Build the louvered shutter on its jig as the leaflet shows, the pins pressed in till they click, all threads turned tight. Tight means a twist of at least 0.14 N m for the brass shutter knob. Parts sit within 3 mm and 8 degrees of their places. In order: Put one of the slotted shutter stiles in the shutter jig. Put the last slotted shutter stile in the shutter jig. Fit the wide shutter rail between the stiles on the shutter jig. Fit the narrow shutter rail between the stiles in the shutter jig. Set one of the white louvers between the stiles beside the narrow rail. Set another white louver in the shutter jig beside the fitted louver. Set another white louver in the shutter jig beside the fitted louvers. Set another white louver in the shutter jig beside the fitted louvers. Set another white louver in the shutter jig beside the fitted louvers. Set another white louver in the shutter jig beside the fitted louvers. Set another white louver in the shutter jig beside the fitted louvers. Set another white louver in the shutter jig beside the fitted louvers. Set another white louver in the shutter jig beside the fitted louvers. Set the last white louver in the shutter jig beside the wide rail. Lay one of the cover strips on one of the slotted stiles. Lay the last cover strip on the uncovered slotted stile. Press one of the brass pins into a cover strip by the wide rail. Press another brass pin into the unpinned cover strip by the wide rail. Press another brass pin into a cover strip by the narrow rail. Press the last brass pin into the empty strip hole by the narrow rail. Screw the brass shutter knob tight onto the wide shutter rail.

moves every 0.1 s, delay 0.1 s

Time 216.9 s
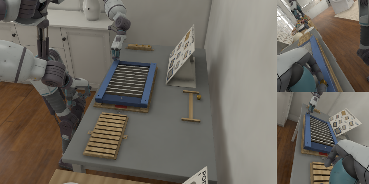C536 R433682485499600500561500579029t524524634i524593636m509555593e322576446 L466712644499600494518507598002t525458632i527429636m509444578e429621767

L499505500t501495498i501505497
Lt501494498i501506497
Lt501493497i501507497
Lt501492497
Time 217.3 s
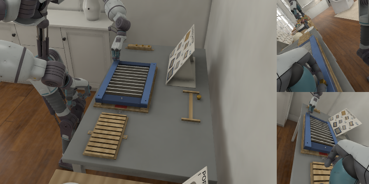C536 R433682485499600500561500579029t524524634i524593636m509555593e322576446 L466713644499600493518507598001t525458632i527430634m509444578e429621767

L500502501t501490496i502509496
L500498501
L500495500
L499496500
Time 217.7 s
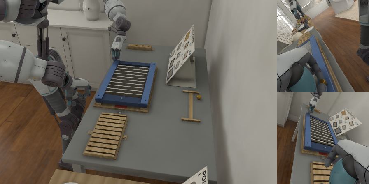C536 R433682485499600500561500579029t524524634i524593636m509555593e322576446 L466713644499600494518507598001t525458632i528430634m509444578e429621767

L498498501t501494498i501506498
L498501501t501496499i500503499
L499503500
L500505500i500504498
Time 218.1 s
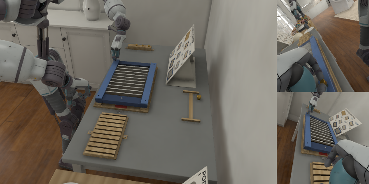C536 R433682485499600500561500579029t524524634i524593636m509555593e322576446 L465712645499600494518506598001t525458632i528429635m509444578e429621768

L500505500
L500505500
Lt501495498i501506498
Lt501493498
